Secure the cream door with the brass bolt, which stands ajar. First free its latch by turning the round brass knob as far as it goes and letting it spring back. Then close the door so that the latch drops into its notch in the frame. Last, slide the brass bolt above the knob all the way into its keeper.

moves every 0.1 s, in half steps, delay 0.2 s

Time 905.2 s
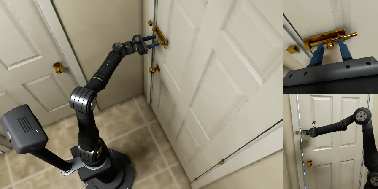C564 R520792477590515541542500409021

hold
R498500504
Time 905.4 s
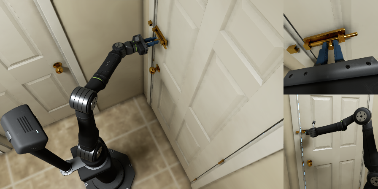C564 R520792477590515541542500409017

R495500512
R490500521
R487500529
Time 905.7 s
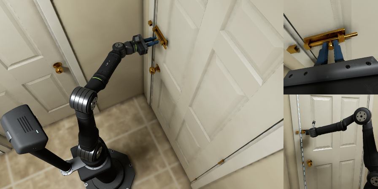C564 R519792478590515541542500409017

R485500535
R485500533
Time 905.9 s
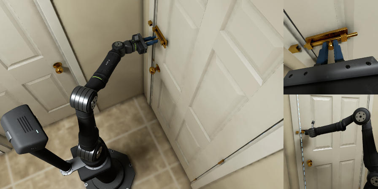C564 R518792480590515541542500409017

R487500527
R490500523
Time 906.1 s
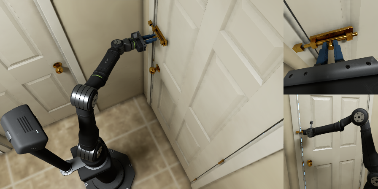C564 R516792484590515541541500409017

R492500519
R495500516
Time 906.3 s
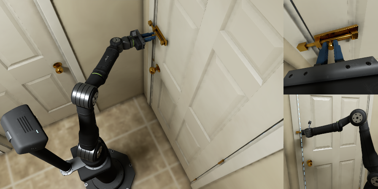C564 R515792487590515541541500409017

R495500510
hold
